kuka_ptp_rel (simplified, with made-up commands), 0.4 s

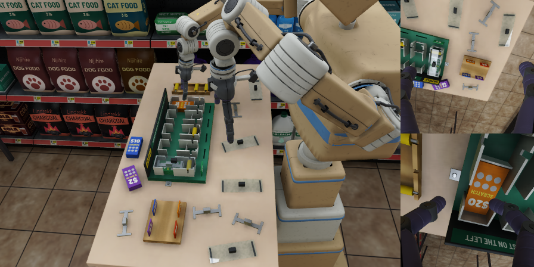R joints 81 38 -100 69 -66 -7 25, 489 -360 93, 16 -2 -99, -10 99 -4, 54, tips 0 -36 146, 0 35 147. L joints 135 15 -101 100 -84 42 93, 342 143 411, 0 0 -100, -18 98 0, 126, tips 0 75 146, 0 -74 147. Torso joints 636. Base. Camera 375 806 1051, 3 -69 -72, -100 1 -6

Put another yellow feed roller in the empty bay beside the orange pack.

R: PTP_REL {A1 4.37, A2 7.10, A3 -11.19, A4 1.62, A5 5.80, A6 7.76, A7 -45.79}
R: GRIP(54.3)
L: PTP_REL {A1 -0.33, A2 0.16, A3 -0.05, A4 0.25, A5 0.20, A6 -0.34, A7 0.17}
SET_torso({t1 2.1})
